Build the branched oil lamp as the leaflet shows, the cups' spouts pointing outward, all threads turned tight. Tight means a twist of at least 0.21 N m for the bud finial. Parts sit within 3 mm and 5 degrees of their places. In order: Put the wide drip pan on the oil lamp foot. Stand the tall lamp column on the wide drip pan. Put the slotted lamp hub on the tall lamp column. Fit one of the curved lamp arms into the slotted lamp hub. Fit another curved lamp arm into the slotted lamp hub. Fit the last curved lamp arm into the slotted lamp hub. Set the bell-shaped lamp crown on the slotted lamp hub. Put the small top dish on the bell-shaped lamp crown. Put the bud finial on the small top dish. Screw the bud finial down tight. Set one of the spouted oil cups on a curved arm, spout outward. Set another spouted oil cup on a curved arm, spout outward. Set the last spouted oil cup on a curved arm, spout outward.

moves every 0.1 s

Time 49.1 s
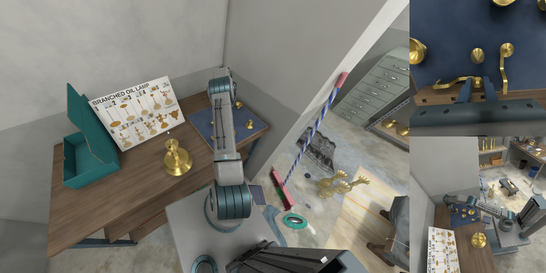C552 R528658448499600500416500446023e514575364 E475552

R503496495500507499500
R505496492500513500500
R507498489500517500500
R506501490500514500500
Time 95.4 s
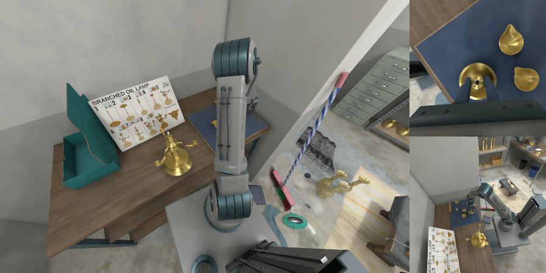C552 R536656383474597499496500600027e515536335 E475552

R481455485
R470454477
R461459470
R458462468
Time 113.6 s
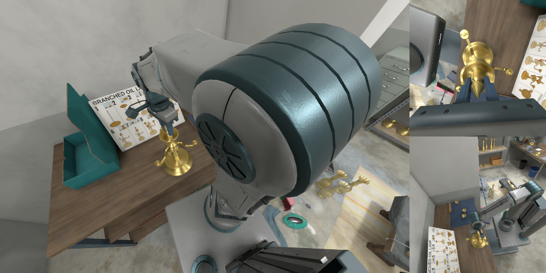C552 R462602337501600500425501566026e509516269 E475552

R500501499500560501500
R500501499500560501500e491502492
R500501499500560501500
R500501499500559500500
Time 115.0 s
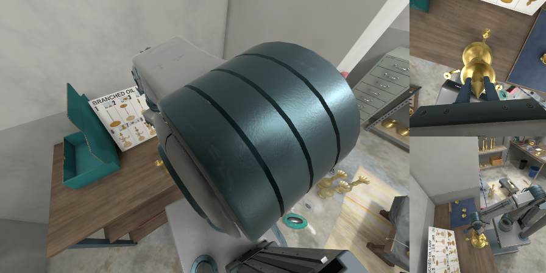C552 R462602337500600500559500581026e503518264 E475552

R500500500500500500510
hold
hold
hold
R500500501500494500500
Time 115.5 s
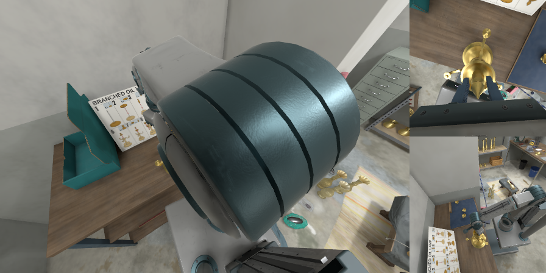C552 R462602337500600500559500581036e503518264 E475552

R500499501500480500500
R500499501501465500500
R500499500501452500500
R500500499500444500500
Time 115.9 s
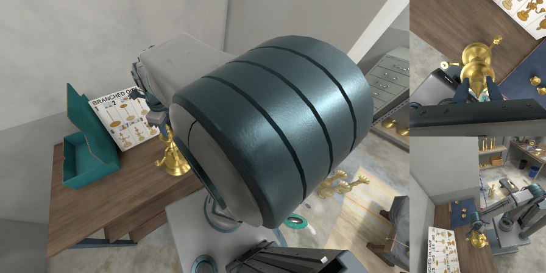C552 R462602337500600501516499599036e506517265 E475552

R500500500500441499500
R500500500500440499500
R500500500500440500500
R500500500499440500500
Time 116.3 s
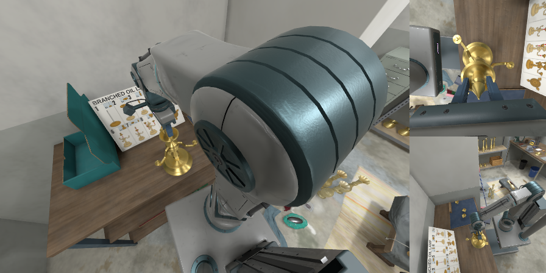C552 R462602337500600501434500575036e509516268 E475552

R500500500500440500500
R500500500500440500500
R500500500500440499500
R500500501500439499500
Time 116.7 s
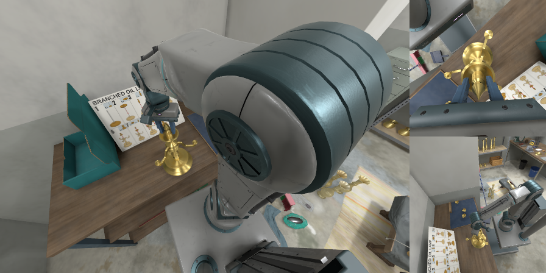C552 R462602337500600500400500507036e511516270 E475552

R500500500500440500500
R500500500500440500500
R500500500500440499500
R500500500500440499500
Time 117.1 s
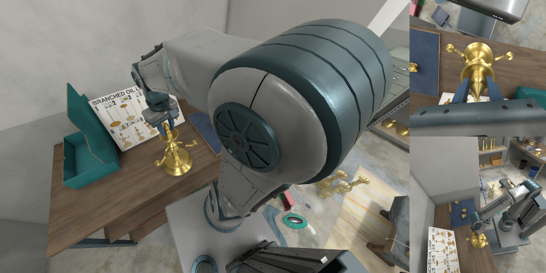C552 R462602337500600500440500420036e513516271 E475552

R500500500500440500500
R500500500500440500500
R500500500500440500500e499500499
R500500500500440500500
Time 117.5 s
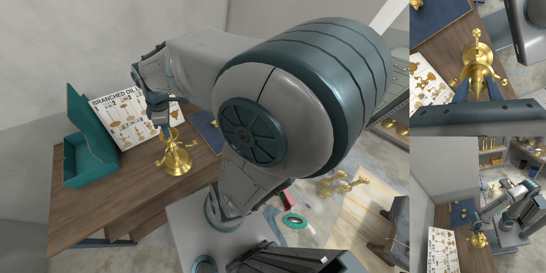C552 R461602337500600500524500403036e513516271 E475552

R501500500500440500500
R500500500500440499500
R500500500501440499500
R500500500500440500500
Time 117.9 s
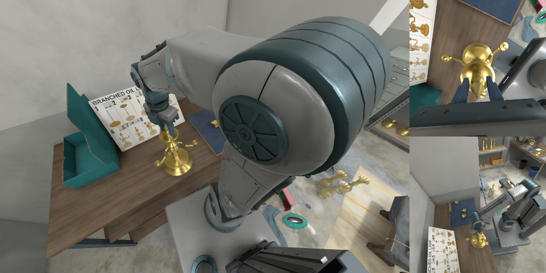C552 R462602337501600500591500458036e514516272 E475552

R501499500500440500500
R500499500500443500500
R500500500500452500500
R500500500500466500500
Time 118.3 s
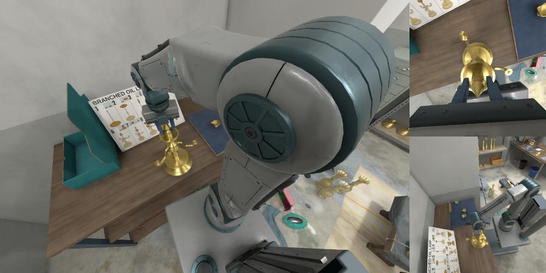C552 R462602337500600500593500536036e515516273 E475552

R500500500500483500500
R500500500
hold
hold
R500500500500500500464
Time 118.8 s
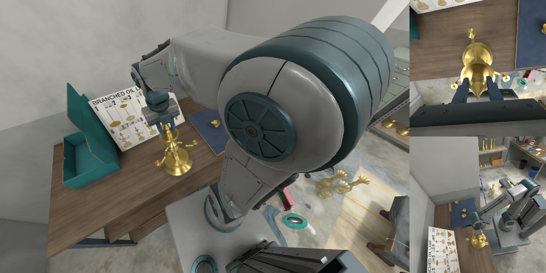C552 R462602337500600500587500550036e515516273 E475552

hold
hold
hold
R500500500500506500500
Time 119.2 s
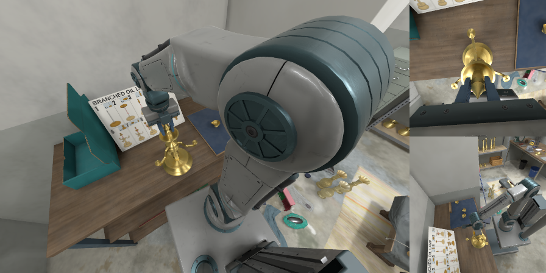C552 R462602337500600500586500550027e515516273 E475552

R500500500500519500500
R500500500500534500500
R500500500500548500500
R501500501500557500500
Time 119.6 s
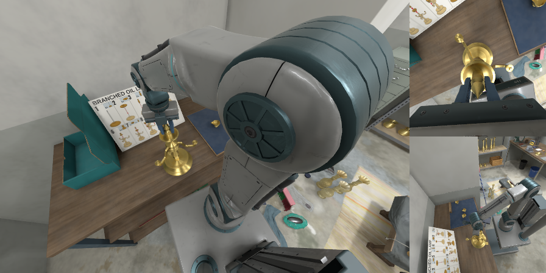C552 R462602337500600500599500517027e515516273 E475552

R501500501500560501500
R501500501500560501500
R501500500500560500500
R501500500500560500500
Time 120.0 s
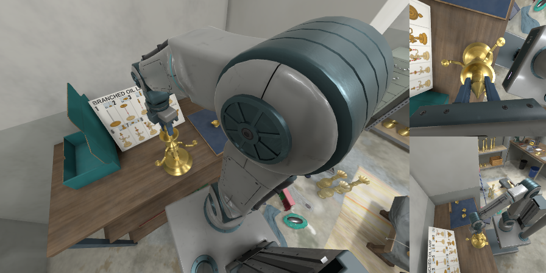C552 R462602337500600500568500427027e514516272 E475552

R501500500500560500500e496500496
R501500500500560500500
R501500500500561500500
R501500500500561500500
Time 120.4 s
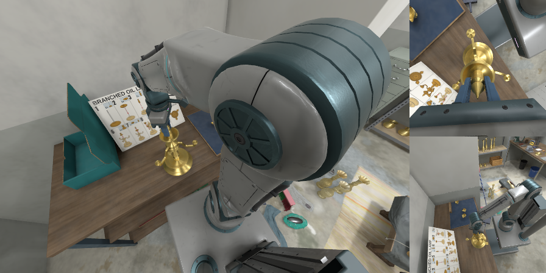C552 R462602337500600500486500401027e513516271 E475552

R501500500500560500500
R501500500500560500500
R501500500500560500500
R501500500500560500500
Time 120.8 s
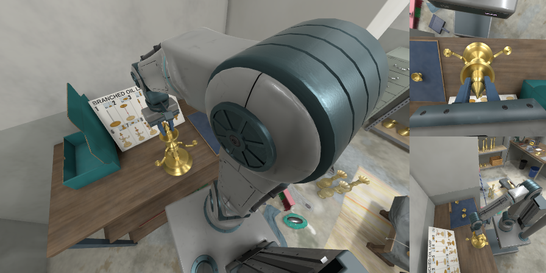C552 R462602337500600500421500439027e512516271 E475552

R501500500500560500500
R501500500501560500500e495501493
R501500500501561500500
R501500500500561501500
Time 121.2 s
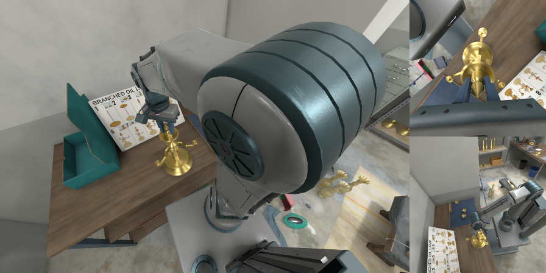C552 R462602337501600500406500534027e510516269 E475552

R501501500500560501500
R501501500500560500500
R501501500500560500500
R500501500500560500500
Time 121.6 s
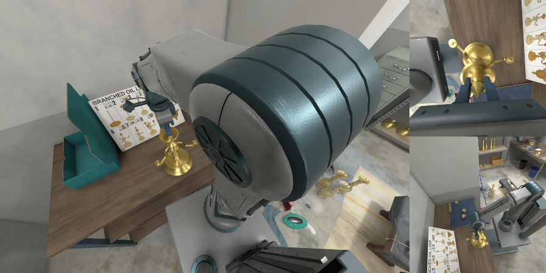C552 R462602337500600500467500594027e509517268 E475552

R500501500500560500500e491502492
R500501500501557500500
R500501500501548500500
R501501500500534500500
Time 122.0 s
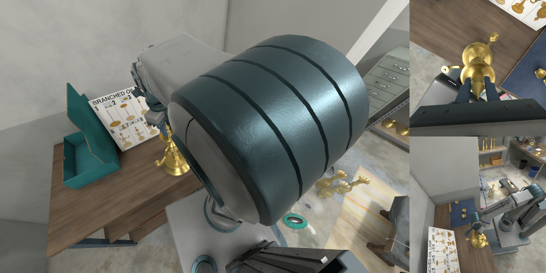C552 R462602337500600500546500589027e505517265 E475552

R501501500500517500500
hold
hold
R500500500500500500500
hold
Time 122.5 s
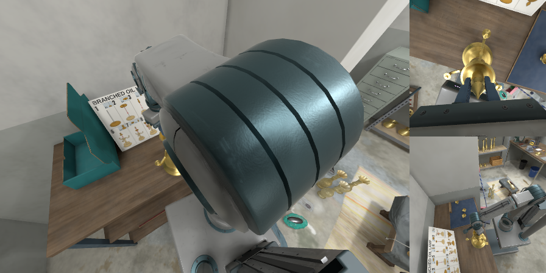C552 R462602337500600500559500581027e504517264 E475552

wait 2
R500500500500500500510
R500500500500500500508
hold
R500500500500490500500
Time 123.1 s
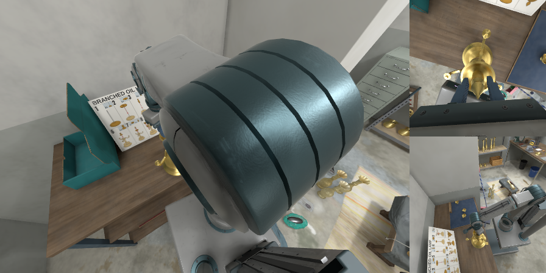C552 R462602337500600500559500581037e504517264 E475552

R501500501500476500500
R501500501500460500500
R500500500500448500500
R500500500500442500500
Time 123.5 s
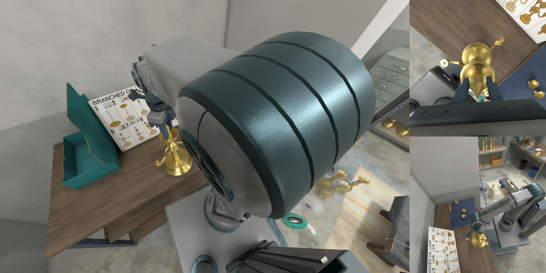C552 R462602337500600500520500598035e507517266 E475552

R500500500500441500500
R500500500500440500500
R500500500500440499500
R500500500500440499500
